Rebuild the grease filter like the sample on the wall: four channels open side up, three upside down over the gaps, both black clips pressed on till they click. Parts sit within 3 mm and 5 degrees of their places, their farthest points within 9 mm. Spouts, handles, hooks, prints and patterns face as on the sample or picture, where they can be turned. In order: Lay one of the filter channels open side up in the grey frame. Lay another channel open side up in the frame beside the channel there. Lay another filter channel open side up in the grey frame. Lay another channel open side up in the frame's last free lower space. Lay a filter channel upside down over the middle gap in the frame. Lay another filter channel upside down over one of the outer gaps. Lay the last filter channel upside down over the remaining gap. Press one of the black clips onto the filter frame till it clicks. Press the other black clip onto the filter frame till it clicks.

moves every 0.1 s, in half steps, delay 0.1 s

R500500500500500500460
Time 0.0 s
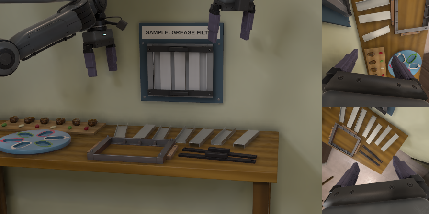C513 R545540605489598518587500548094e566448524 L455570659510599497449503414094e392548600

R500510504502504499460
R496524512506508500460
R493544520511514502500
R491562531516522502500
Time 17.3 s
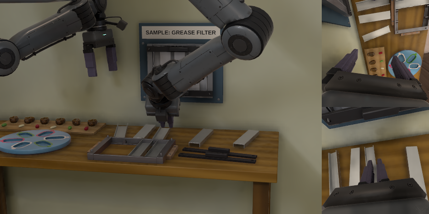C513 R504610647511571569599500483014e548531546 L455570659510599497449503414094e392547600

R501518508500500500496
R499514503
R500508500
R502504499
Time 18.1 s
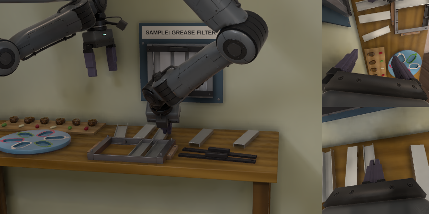C513 R504614649511571569599500484001e546533547 L455570659510599497449503414094e392547600

hold
hold
R500482500
R497460497
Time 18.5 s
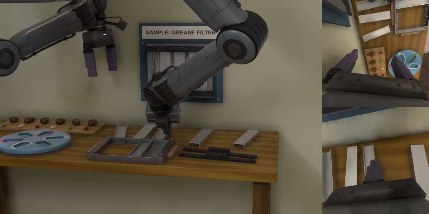C513 R504612648511571569599501484000e547532547 L455570659510599497449503414094e392548600

R488444485497500499500
R470440467496502500500
R449460445
R432484430498502501500
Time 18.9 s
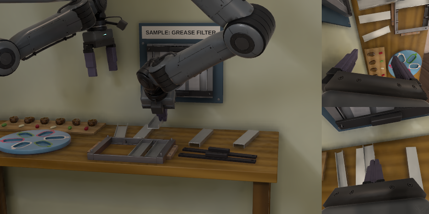C513 R498601641512573568599500483000e550529545 L455570660510599497449503414094e392547600

R425498424496504501500
R425502424496504501500
R427504421
R427506423497504499500
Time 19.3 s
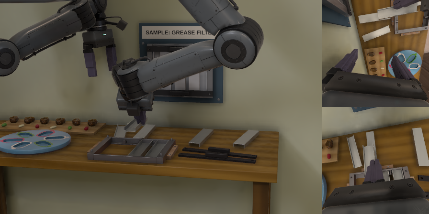C513 R481601624512574566598501481000e541538543 L455570660510599497449503414094e392547600

R431510428497504499500
R437514437497502499500e425546456
R459522456497502499500e440530446
R480528476e464514458
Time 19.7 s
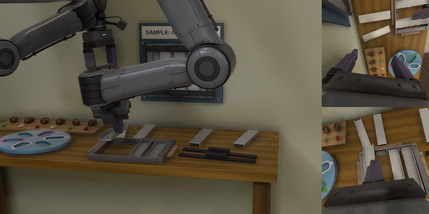C513 R468604610514576563598500479000e526547535 L455570659510599497449503414094e392548600

R495518493e485504478
R500506500
hold
hold
R501508502
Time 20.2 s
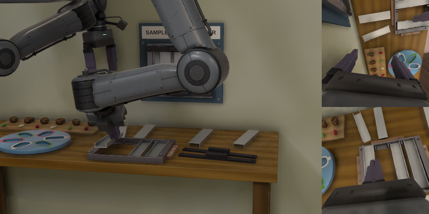C513 R468606610514576563598500479000e524548532 L455570659510599497449503414094e392548600

R501516502501502502500
R501520504
R500520504502500499500
R501518502506500498500
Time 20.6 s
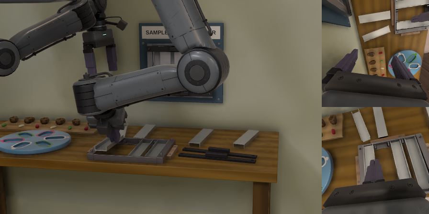C513 R468610610514576564598500478000e524548532 L455570659510599497449503414094e392548600

R497514499510500498514
R499510496508500499500
R499504498506500500500
hold
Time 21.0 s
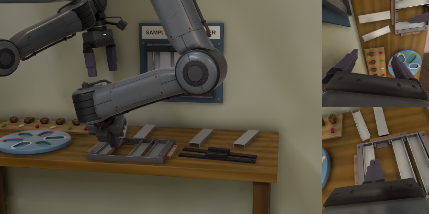C513 R467613610515572568598500478010e523548531 L455570659510599497449503414094e392548600

hold
R500500500
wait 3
R500488500
R500474500500498500500
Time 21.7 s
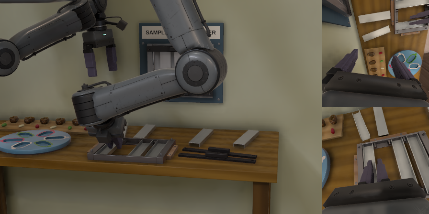C513 R467612610515571569598501478015e523548531 L455570659510599497449503414094e392548600

R500460506500496500500
R502452516499492498500
R503456546500488500500
R506468577502486499500
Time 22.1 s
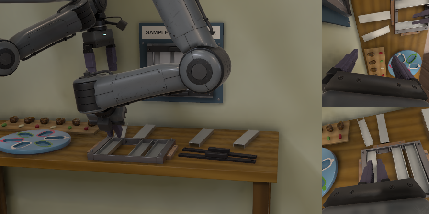C513 R468603615511571569599500484015e526547533 L455570659510599497449503414094e392548600

R511486594502486499500
R510498597500488500500
R510504597500488500500
R508508598501488502500
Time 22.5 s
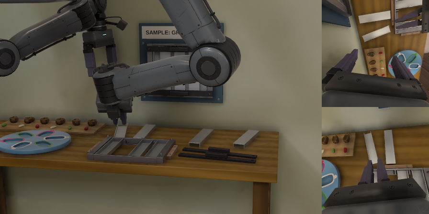C513 R470601636505571571600499494015e532544545 L455570659510599497449503414094e392548600

R509516589501488502500
R508524576500490500500
R503530552
R501528530
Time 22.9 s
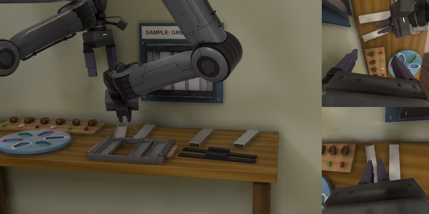C513 R471606653501570571600499500015e532544552 L455570660510599497449503414094e392548600

R501516513501498502500
hold
hold
hold
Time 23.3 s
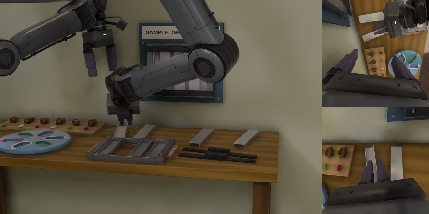C513 R472608654499570571600500501015e531544553 L455570659510599497449503414094e392548600

R500512504
R501522513
R499524513
R499520509500500500496
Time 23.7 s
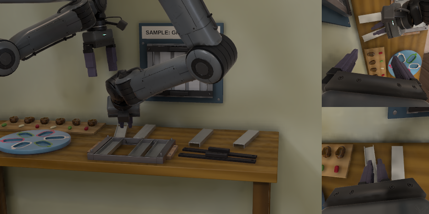C513 R472611656499570571600500501015e529545554 L455570660510599497449503414094e392548600

R499514503
R500508500
hold
R500502500500500500497
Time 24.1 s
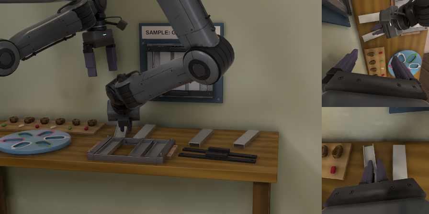C513 R471613657499570571600500501011e528545555 L455570659510599497449503414094e392548600

R500500500500500500497
hold
R502500499500500500497
hold
